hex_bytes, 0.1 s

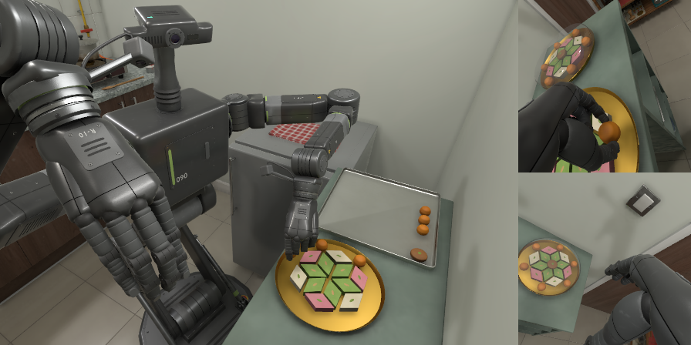R -121 257 235, 0 100 0, 75 0 -66, 96, tips 15 -12 123, 21 106 124, 4 106 125, -13 107 122, -28 104 102. L 92 597 527, 0 100 0, 20 0 98, 15, tips 15 -26 124, 16 -68 125, 7 -44 67, -10 -41 59, -22 -41 53. Base. Camera 655, 1 57 82, 100 -2 0

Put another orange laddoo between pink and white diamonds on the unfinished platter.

8008008008008008000008008008008008008008008008008008008008008008007FC7FB840800800800FF2800800800800800800800800800800800800800800800800800800
